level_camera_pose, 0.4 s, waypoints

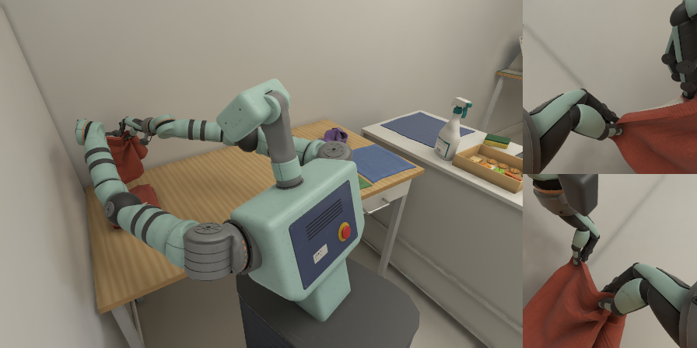R -529 479 1023, -69 70 19, -61 -70 36, 3, tips 13 30 104, 18 43 106, 4 49 103. L -636 460 983, -37 79 49, 55 61 -57, 1, tips 13 -28 106, 18 -42 105, 2 -41 105. Base. Camera 1523, -2 55 84, 100 4 0
R368620506431570519439430536003t500500500i500500500m500500500 L341615496463579549555561443001t500500500i500500500m500500500 B500500500

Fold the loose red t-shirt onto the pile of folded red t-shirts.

R367623504435574516437435543000t505533482i496474485m500494497 L340615497465580548555559441000t505460478i496524487m503511493
